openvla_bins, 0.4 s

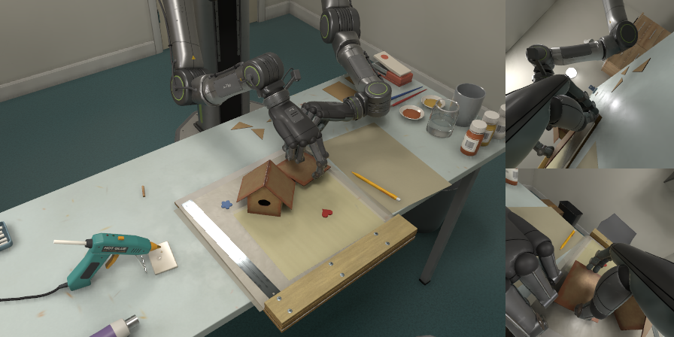R 126 -15 1156, 6 78 62, 65 43 -62, 81, tips 18 5 148, 28 102 149, 8 106 149, -12 51 67, -26 49 61. L 118 -72 1254, -57 80 17, 77 46 44, 0, tips 17 -57 145, 29 -63 150, 8 -64 151, -12 -49 74, -26 -47 67. Camera 1557, 0 -74 -68

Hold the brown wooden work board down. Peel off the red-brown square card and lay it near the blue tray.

100 99 108 98 142 115 147 128 128 128 128 128 128 128 128 128 128 128 128 128 128 128 128 128 128 128 128 128 1 128 128 128 128 128 128 128 128 128 128 128 128 128 128 128
